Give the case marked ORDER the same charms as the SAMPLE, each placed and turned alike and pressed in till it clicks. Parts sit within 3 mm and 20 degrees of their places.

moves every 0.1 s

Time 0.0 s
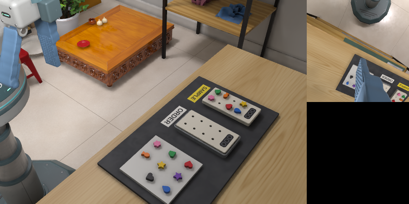C543 R448595376499600500548500588090e386473419

R499499501500500500460
R504504500500502500460
R513513498501506499460
R525525496503511498460
R535536494504516497474
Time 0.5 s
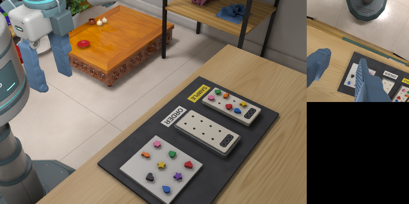C543 R455602374501600503557497582050e392476415

R540542493503519496500
R542543493503520496500
R542543493503519496500
R542543492503519495500
R542543492502519494500
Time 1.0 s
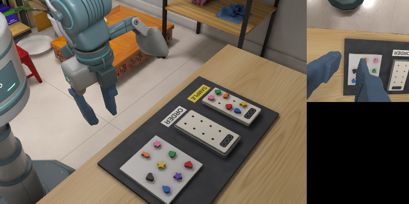C543 R477625370508599507581489558032e414491403

R542543492502520494500
R543543492502520494500
R543543491501520494500
R540539492501518494500
R534534493500516495500
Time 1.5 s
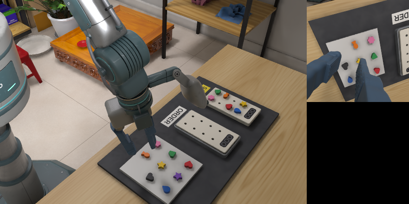C543 R498647366518598506594481528032e430510395

R526525495500512495500
R517516497500508496500
R509508498
R503502499499502499500
hold
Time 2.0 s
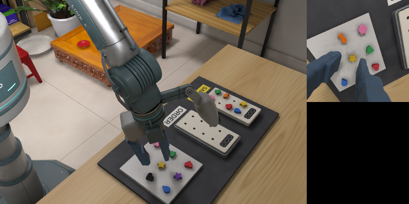C543 R505654365522598504596478518032e436518394

R499498501
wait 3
R499498500
R498497501
hold
hold
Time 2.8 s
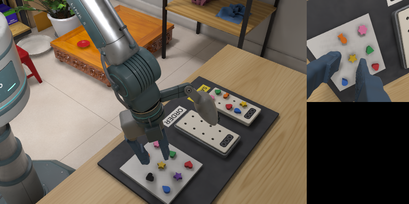C543 R504653365522597504596478518032e436518394

R500499500
hold
hold
hold
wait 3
R502508501500499500492
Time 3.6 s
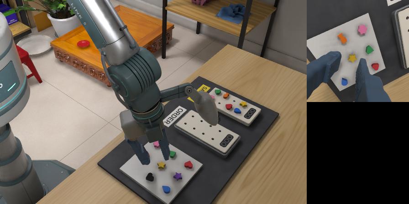C543 R505653365522597504596478518032e436518394

R505517502
R505518503
R503512502
R500508501
R498508501
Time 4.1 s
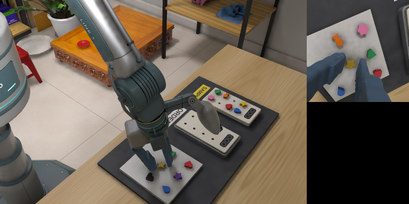C543 R507661365522598504596478519024e439524393

R498507500
R498506500
R498504500
hold
R499503500500500500497
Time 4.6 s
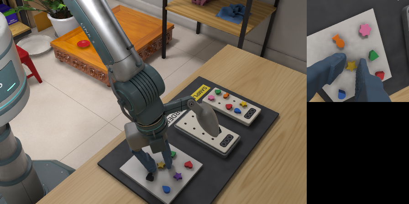C543 R506663365522598504596478519023e440525393

hold
R499503501500500499490
hold
R499502501
hold
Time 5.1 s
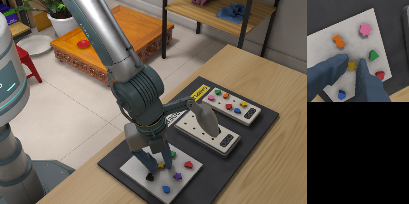C543 R506663365522597504596477519019e440526392

R499501501500500500493
R499499501500500500504
R499493501
R499486501
R504481504500498500500
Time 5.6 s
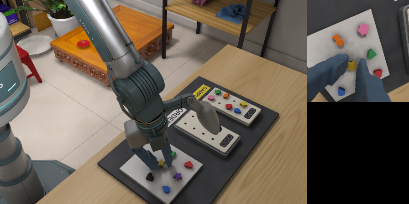C543 R506660365522597504596477519019e439524393

R511483510500496500500
R523486518500493500500
R534488525500491500500
R540490530500489500500
R542493532500488499500
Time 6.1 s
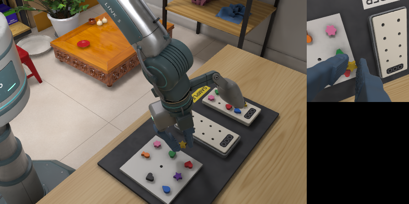C543 R522654376521598507592478533019e443525399

R542497532501488499500
R542499531501488499500
R539502529500489499500
R534503526500490499500
R526503520500492499500
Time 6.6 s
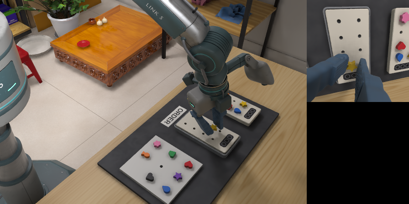C543 R541655390519598511584478550019e452538407

R517502513500495499500
R509504507500497499500
R503507503
R499507500
R498503499
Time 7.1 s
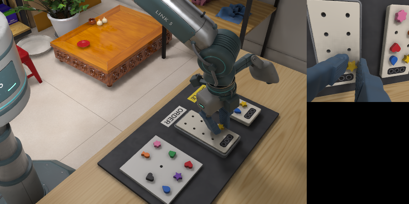C543 R545658393519598512582478553019e454546409

hold
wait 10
R499499499
R499499498
R499500498
R499500499
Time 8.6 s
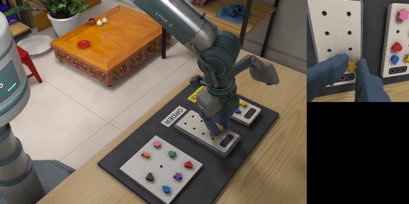C543 R545659392519598512582478553019e454546409

R499502500
R499504500
hold
hold
hold
R498503500500500500490
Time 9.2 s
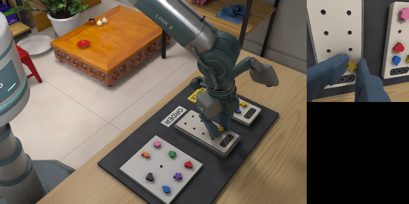C543 R546660392519597512582478553019e455547409

R499505500
R499508500
R499510500
R499510501
hold
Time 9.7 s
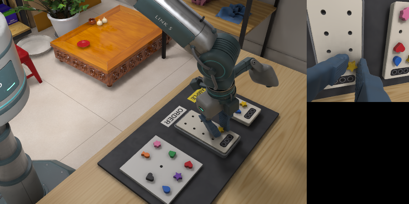C543 R546660392519598511582478553018e455549409

R499504500
R499499500
R498497500
R498495500
hold
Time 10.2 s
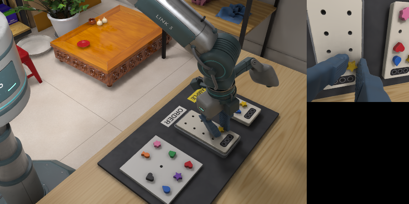C543 R546660392519598512582478553018e455547409

hold
hold
hold
R498500500
R498502500501500500510
R499501500501500500504
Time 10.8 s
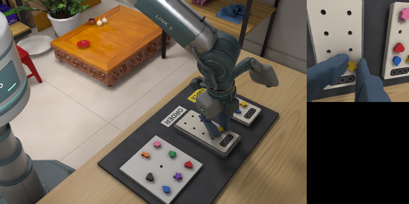C543 R546660392519597512582477553020e455547409

R499499499500500500500
hold
hold
R498496500
R498491500
